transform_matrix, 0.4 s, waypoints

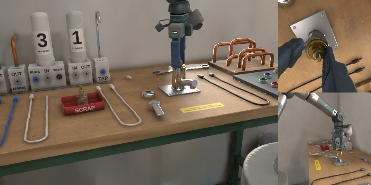R 546 152 113, 11 -8 -99, 83 -54 14, 41. Camera -399 479 360, 92 -16 -35, -19 -98 -3
matrix: 0.547 0.830 0.110 0.546 0.837 -0.541 -0.084 0.152 -0.010 0.138 -0.990 0.113; gripper: 0.041

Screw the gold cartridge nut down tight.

matrix: 0.552 0.827 0.108 0.547 0.834 -0.546 -0.087 0.151 -0.013 0.138 -0.990 0.116
